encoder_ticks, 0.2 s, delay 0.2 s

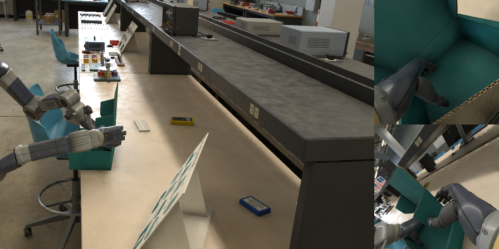R joints 72 41 -60 84 104 -63 14, 532 -234 1045, 6 97 -25, 100 -6 -1, 55, tips 15 9 125, 21 79 125, 4 79 125, -12 79 122, -27 81 109. L joints -1 42 -54 85 14 -81 36, 496 -76 899, -4 2 -100, -93 36 4, 94, tips 15 8 124, 21 -101 126, 4 -101 125, -12 -101 121, -28 -99 105. Torso joints 607. Base. Camera 279 -1758 1623, 33 88 -33, 94 -33 7
2867,2511,1368,3005,3231,1329,2211,55,15,9,125,21,79,125,4,79,125,-12,79,122,-27,81,109,2032,2529,1436,3010,2207,1122,2462,94,15,8,124,21,-101,126,4,-101,125,-12,-101,121,-28,-99,105,607,0,0,2048

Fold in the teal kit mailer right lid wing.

2869,2509,1360,3028,3207,1351,2248,43,15,15,125,21,71,125,4,71,125,-12,72,122,-28,72,109,2025,2533,1441,2979,2236,1115,2452,94,15,8,124,21,-101,126,5,-102,127,-12,-101,121,-28,-99,105,606,0,0,2048
